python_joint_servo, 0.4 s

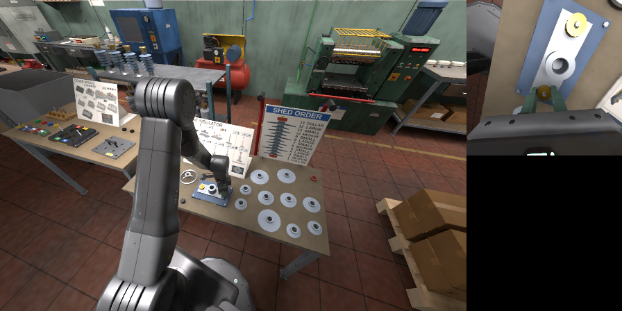R joints 73 52 98 0 30 69, 125 -444 39, 0 1 -100, 61 -79 0, 27. Torso joints 459. Base. Head -62 45. Camera -132 -75 763, 33 -63 -71, -89 -46 0
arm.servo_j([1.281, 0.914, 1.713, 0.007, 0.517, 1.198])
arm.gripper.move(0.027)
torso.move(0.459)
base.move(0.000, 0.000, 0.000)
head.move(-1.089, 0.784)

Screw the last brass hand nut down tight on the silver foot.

arm.servo_j([1.282, 0.911, 1.712, 0.007, 0.522, 1.198])
arm.gripper.move(0.040)
